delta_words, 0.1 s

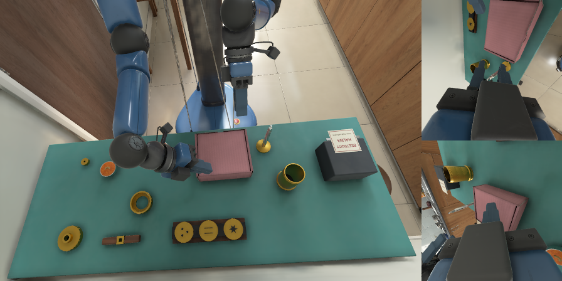R -57 541 167, 67 75 4, -70 64 -30, 0. L 43 459 307, 3 80 -60, -5 60 80, 32. Base. Camera 658, -8 90 42, 100 8 0

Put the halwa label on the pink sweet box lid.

R right 0 tipaway 0 L right 52 away 2 tipnear 2 B500500500
